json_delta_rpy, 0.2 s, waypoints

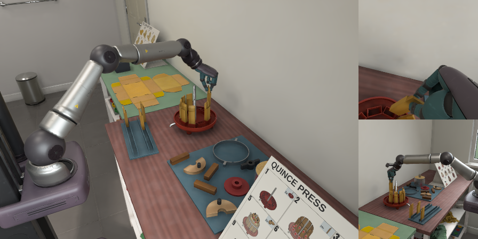R 756 232 196, 2 -1 -100, 93 -38 2, 0, tips 16 37 124, 17 54 126, 7 45 63, -10 43 56, -22 41 51. Base. Camera 222 -763 736, 30 79 -53, 92 -38 -5

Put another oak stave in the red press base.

{"arm": {"position": {"x": -0.5, "y": -0.2, "z": -28.1}, "thumb": {"thumb_x": 2.7, "thumb_y": 15.1, "thumb_z": -5.1}, "index": {"index_x": 2.3, "index_y": -15.7, "index_z": -6.3}, "middle": {"middle_x": 0.0, "middle_y": 0.0, "middle_z": -0.1}, "ring": {"ring_x": -0.4, "ring_y": -0.5, "ring_z": 0.5}, "little": {"little_x": 0.5, "little_y": 0.0, "little_z": 0.0}}, "base": {"forward": 0.0, "left": 0.1, "turn_left": 0.0}}
